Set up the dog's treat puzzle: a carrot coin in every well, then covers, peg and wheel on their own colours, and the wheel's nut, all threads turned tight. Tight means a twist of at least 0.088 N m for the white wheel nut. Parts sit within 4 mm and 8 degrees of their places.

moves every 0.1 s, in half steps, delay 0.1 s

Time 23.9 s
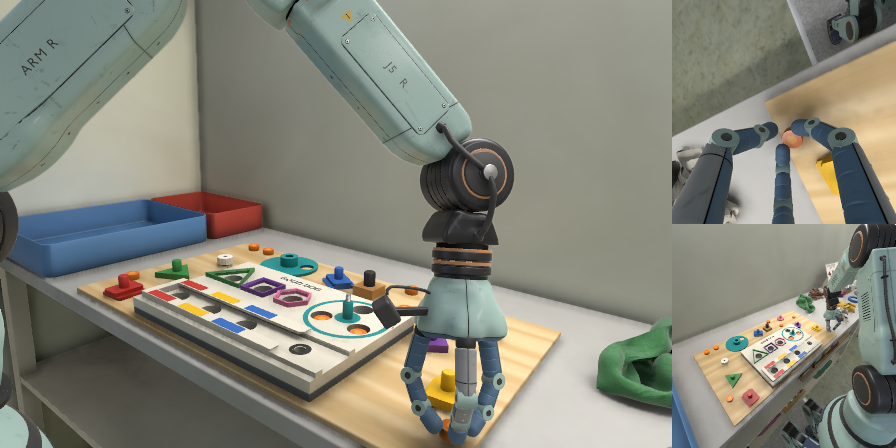C514 R533577358498596473509527596022t500484646i517508646m481509647e467461376

R434466553500518500500
R421480564502518500500
R417490568502520502500
R415494568500520502500
R415496566500520502500
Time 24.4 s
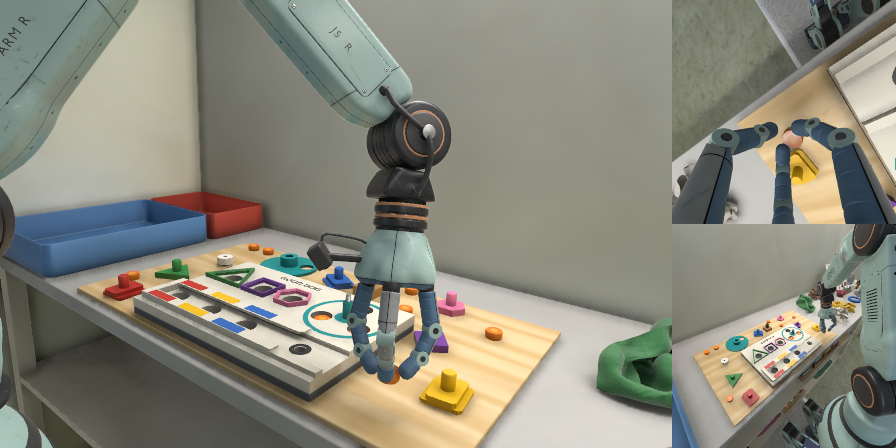C514 R515570373494596474525526593022t500484646i517508646m481509647e453452381

R415496568502520502500
R417496568502518502500
R417494568500518502500
R415494568500520502500
R415496568500520502500
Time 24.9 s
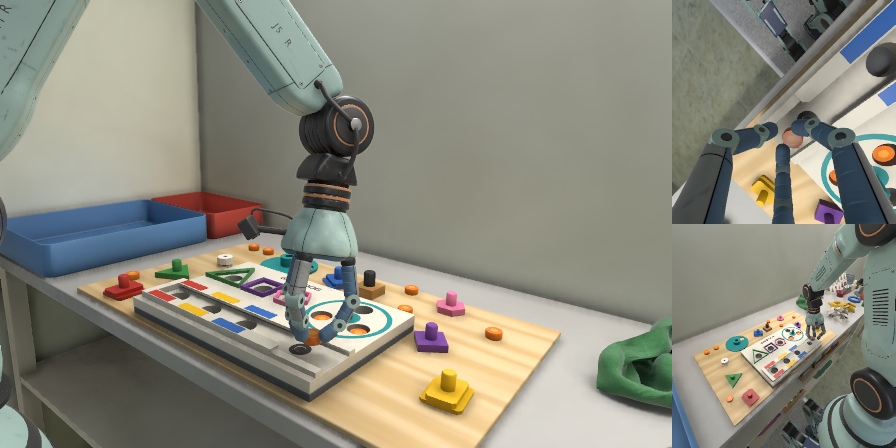C514 R492568391489596475541527587022t500484646i517508646m481509647e441447384

R421500562500518502500
R429504559502520502500
R444514546502520502500
R459522533500518502500
R479524518500512502500
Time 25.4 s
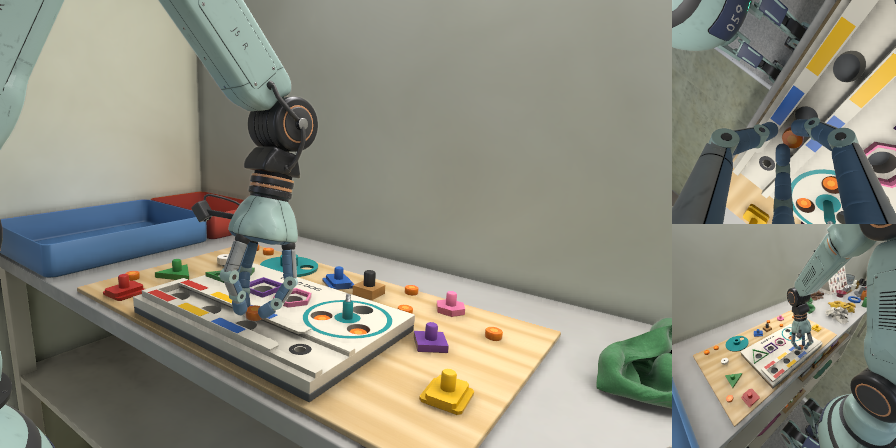C514 R472569408485596478556527578022t500484646i517508646m481509647e434445386

R493520508
R500514502
hold
hold
hold
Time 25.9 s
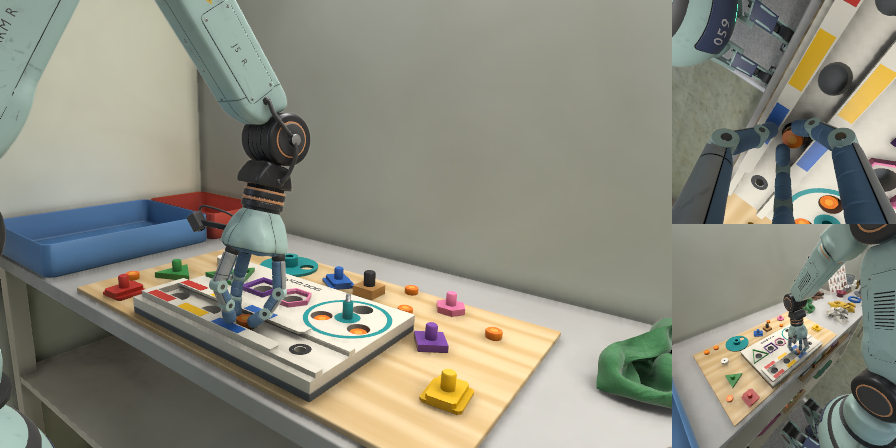C514 R470573410483596478560527575022t500484646i517508646m481509647e436446389

Rt500499500i497500499m503500499
Rt500496500i500502499m500502499
Rt500492501i504504500m497503500
Rt500491501i505505500m496504500
Ri505504501
hold
Ri501500500
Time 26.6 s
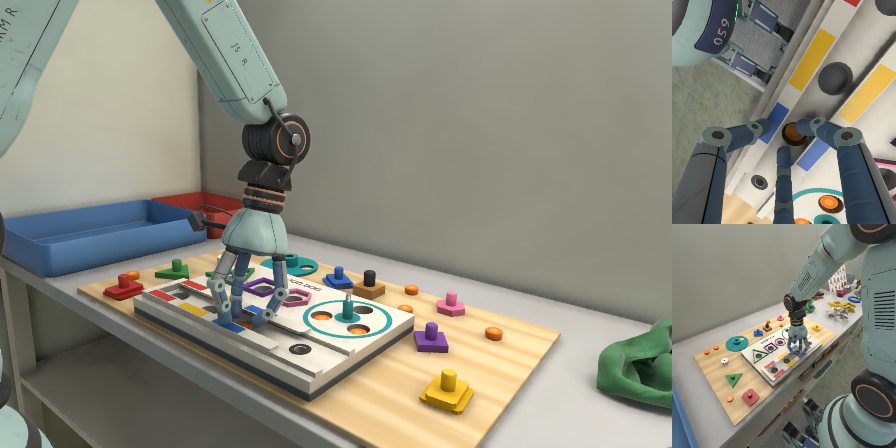C514 R470573410483596478560527575035t500474647i522513646m478513647e436446389

hold
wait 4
R500484500500502500500
R504468502500506498500t500498500i502501500m498501500
R525460514500516494500
R550464526501528490500
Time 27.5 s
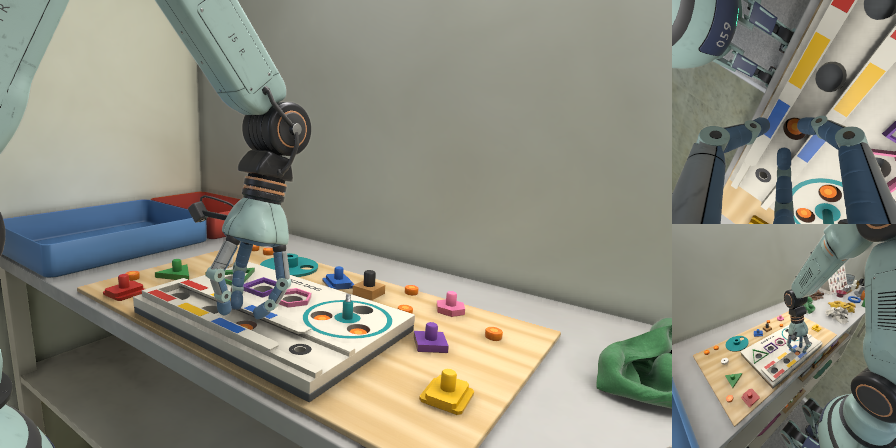C514 R471569411484596479563526573039t500472647i524513646m476514647e434445387

R570476535501534488500
R579486542501534488500
R581494544503534490500
R581498544503534488500
R581498542503534488500
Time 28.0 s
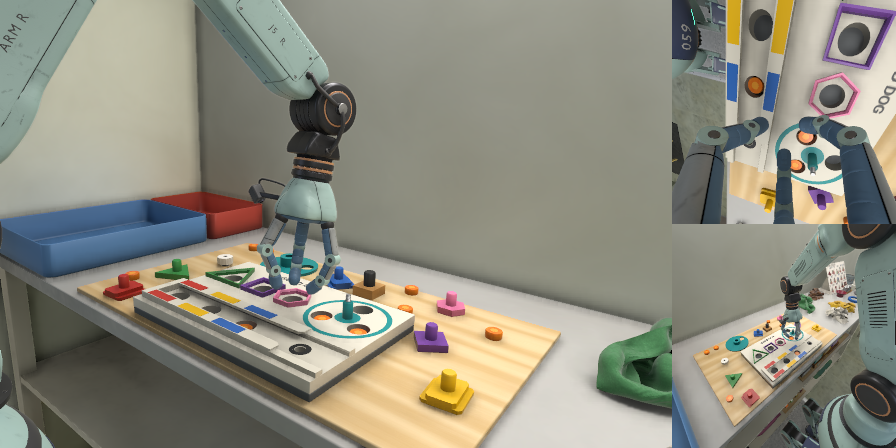C514 R490564421487598485584518550041t500471647i525514646m475514647e440448390

R581498542503534488500
R583498542505534490500
R583498544505534490500
R581500544505534490500
R579506542505536490500
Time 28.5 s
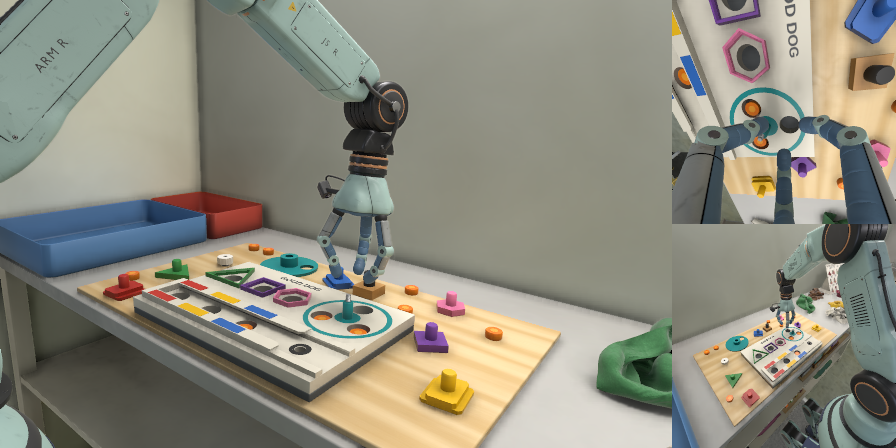C514 R513563433493599491597509521041t500471647i525514646m475514647e452457397

R573522537507536490500
R564536533507534490500
R542546523507534492500
R523548514507534492500
R510538505504526494500
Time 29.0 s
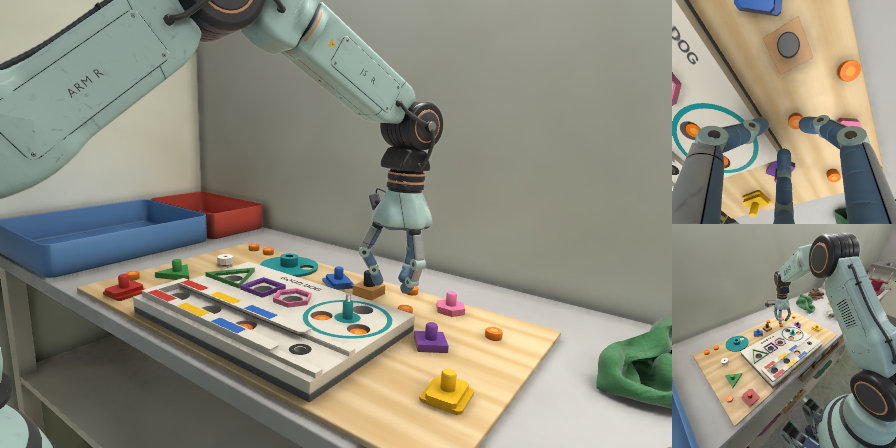C514 R529572441497600497599502488041t500471647i525514646m475514647e463469402

R502524500504516496500
R498512500502508498500
R498506500
hold
hold
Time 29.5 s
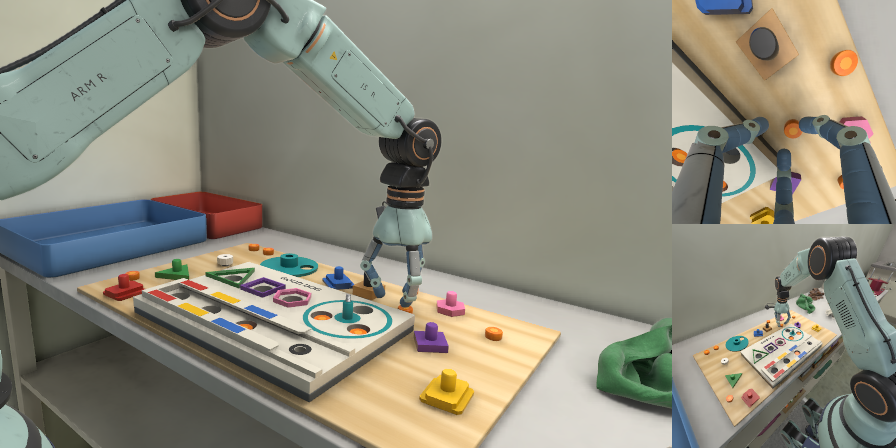C514 R530576442500600500597500477041t500471647i525514646m475514647e465471403

hold
R502512500
R502524500t500506500i495497500m505497500
R502528500i496498500m504498500
R500522500t500503499i496498499m504498499
R500512500t500504500i496498500m504498500
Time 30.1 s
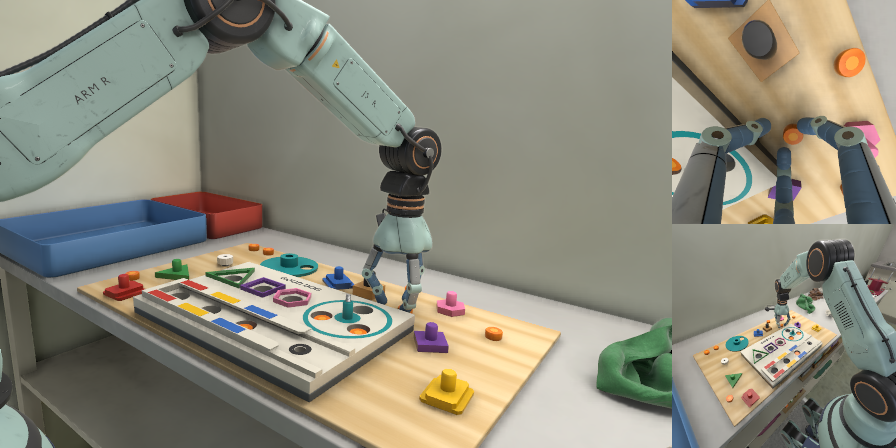C514 R530581442500600500597500477034t500476647i522512647m478513647e466473403

Rt500505500i496498500m504497500
Rt500504500
Rt500502500i499500500m501500500
Rt500501499i497498498m504499498
hold
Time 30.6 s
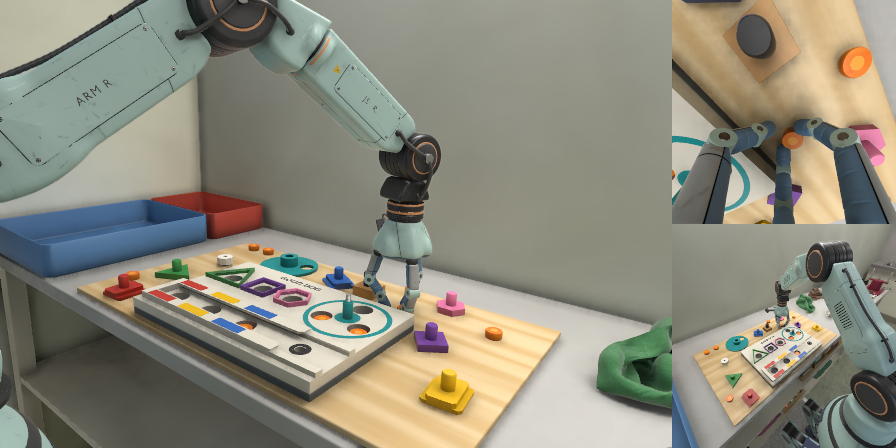C514 R530582442500600500597500477026t500481646i519510647m481510647e466474404

hold
Rm503499499
hold
hold
hold
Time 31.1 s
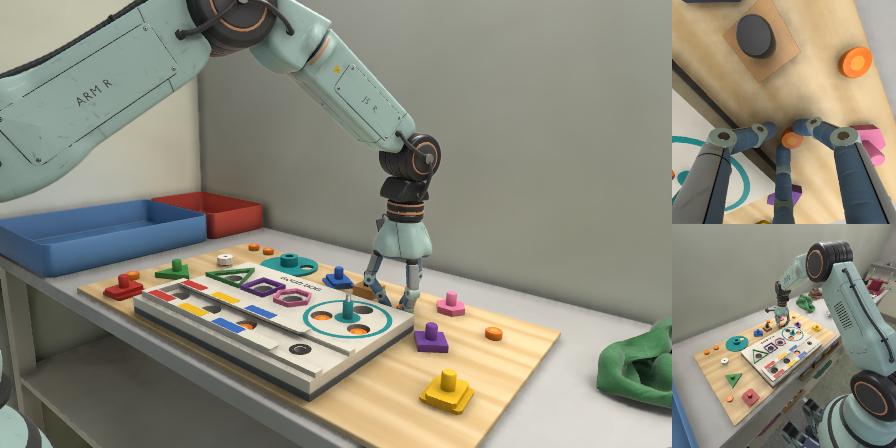C514 R530582442500600500597500477024t500482645i519509646m482510646e466474404

R498484500500504500500
R490466499500510500500
R468454498500514500500
R442456496500518500500
R418464494500520500500
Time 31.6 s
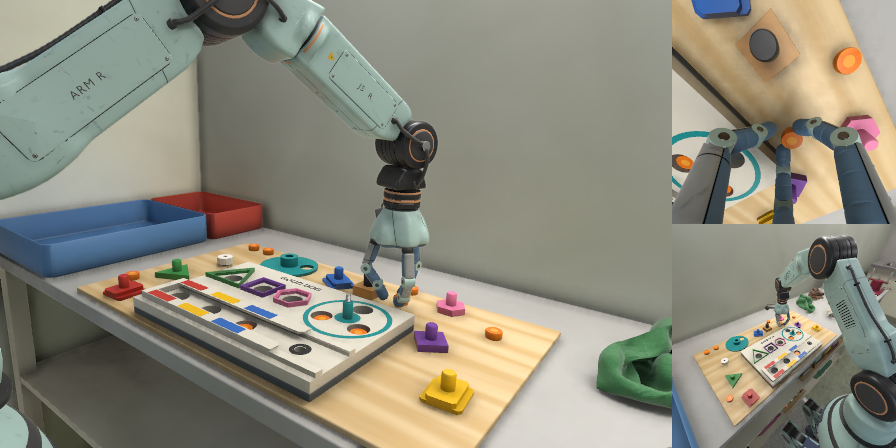C514 R527576442500600500596500471024t500482645i519509646m481510646e463469402

R402476491500520500500
R394486490500520500500
R394490490500520502500
R402494491498520502500
R412498494498518502500
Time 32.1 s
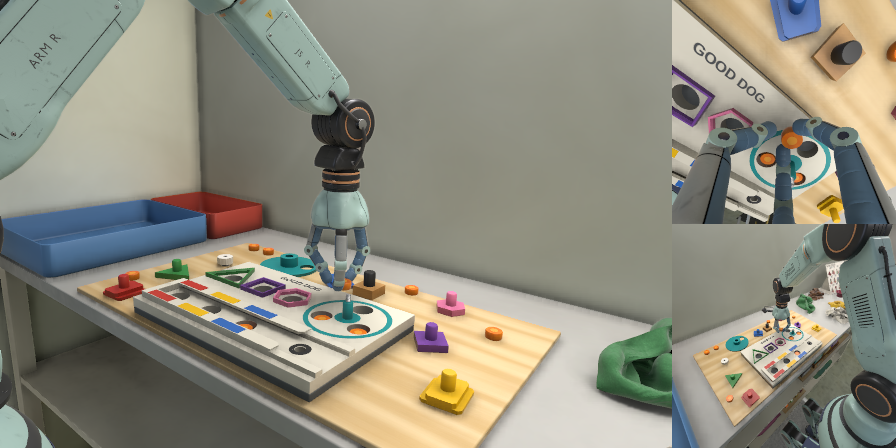C514 R502570440501600501589500454024t500482645i519509646m481510646e446454397

R428506495500518502500
R444512496500518502500
R466516498500516502500
R486518499500510500500
R496512500
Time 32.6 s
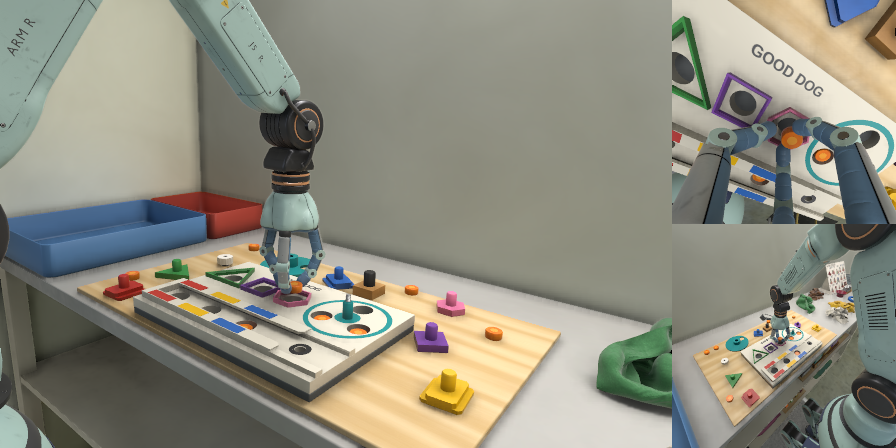C514 R484572438500600500580500440024t500482645i519509646m481510646e438449394

R500506500500502502500
hold
R500500500500500500500
R500500500
hold
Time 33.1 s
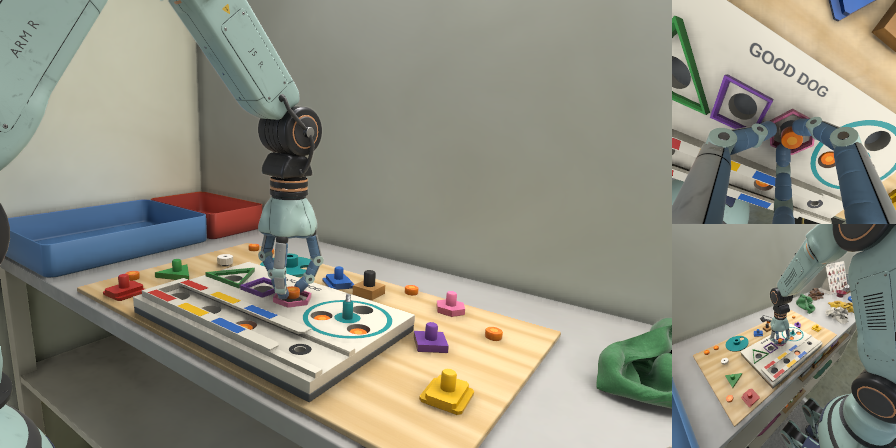C514 R484573438500600500578500438024t500482645i519509646m481510646e438450395

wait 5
Rt500497501i499501500m501501500
Rt500494501i502503501m497503500
Rt500493501i504504501m496503500
Ri504504500m496503500
Rt500497500i503502500
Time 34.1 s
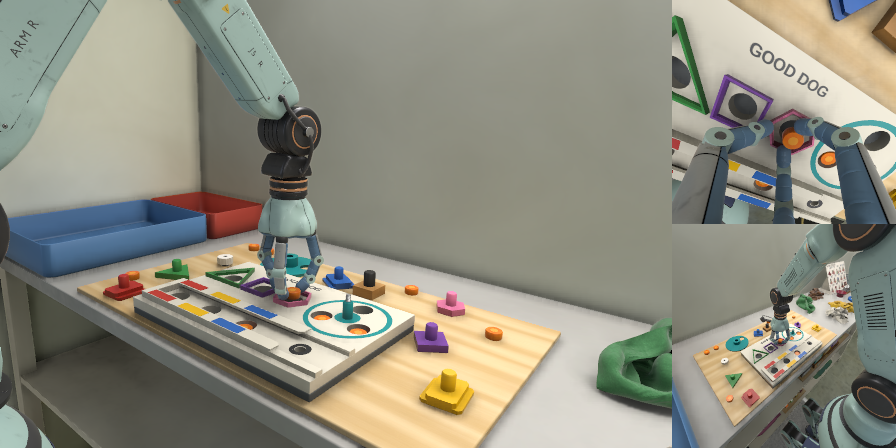C514 R484573438500600500578500438031t500476646i520511646m479512646e438450395

Ri501501500
hold
hold
hold
R502482500500506500500
R508466499500514500500t500498500i502501500m498501500
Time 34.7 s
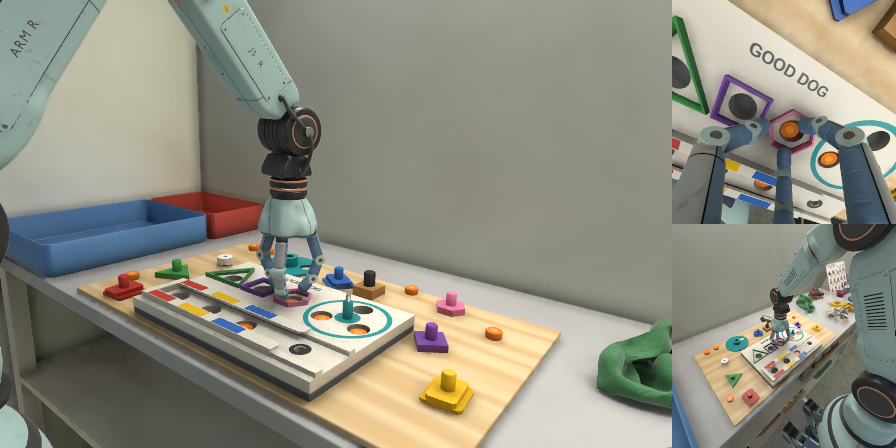C514 R484573438500600500578500438037t500474646i523513647m477513646e438450395

R534462495500524500500
R565466491500532500500
R589482487500536500500
R601496485500536500500
R607506484500538500500
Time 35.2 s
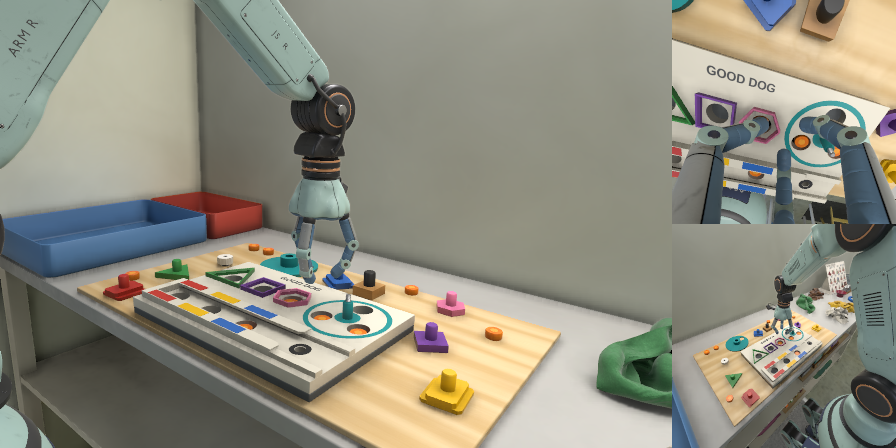C514 R499565436500600500559500419041t500472646i525514647m475514646e441450393

R607508484500536500500
R608510482500536498500
R605510484498536498500
R605508484498536498500
R607508484500536498500
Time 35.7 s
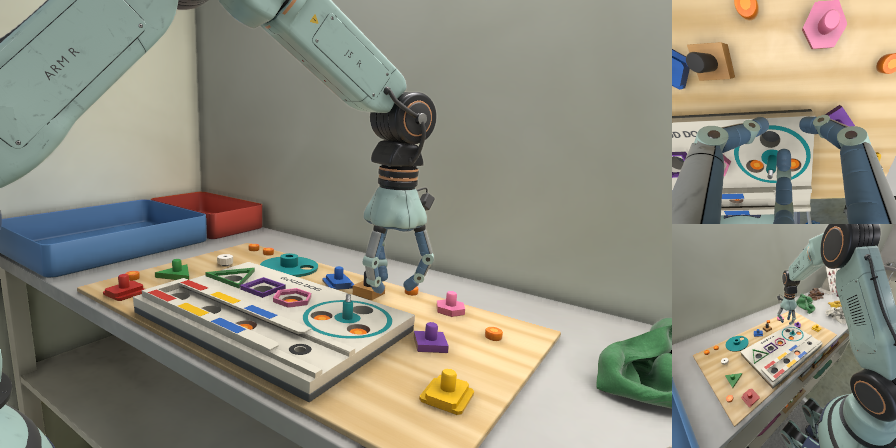C514 R528567431499600500528500404041t500472646i525514647m475514646e458461396

R605510484500536498500
R605510484500536498500
R599512485500536498500
R591514487500536498500
R573518489500536500500
